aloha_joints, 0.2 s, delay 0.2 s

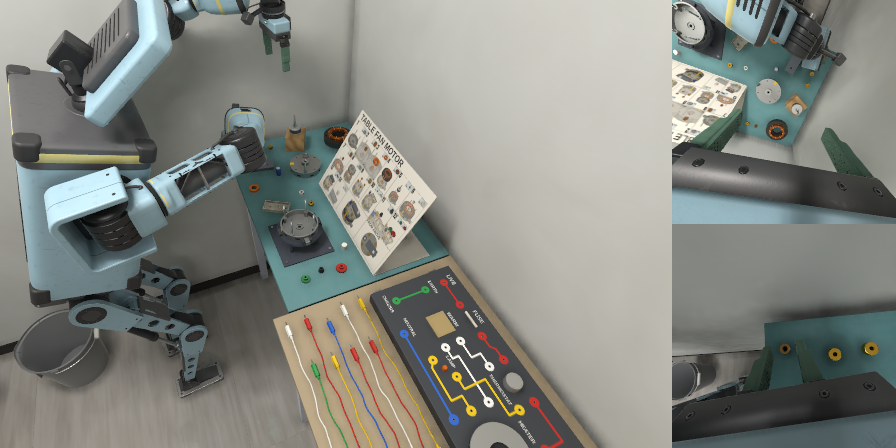R joints 115 -12 -113 69 -68 37 -19, 461 233 898, 0 55 -83, 100 0 0, 32. L joints 151 0 -130 35 142 -102 27, 598 112 1248, 0 0 -100, 0 100 0, 110. Torso joints 441. Base. Camera 159 -947 1794, 35 56 -75, 86 -51 3
[2.630, 0.002, -2.263, 0.616, 2.472, -1.785, 0.471, 1.00, 2.001, -0.203, -1.972, 1.204, -1.190, 0.639, -0.330, 0.29, 0.441, 0.000, 0.000, 0.000]

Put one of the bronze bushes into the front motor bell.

[2.630, 0.002, -2.263, 0.615, 2.472, -1.785, 0.470, 1.00, 1.968, -0.225, -1.991, 1.173, -1.206, 0.618, -0.325, 0.29, 0.441, 0.000, 0.000, 0.000]
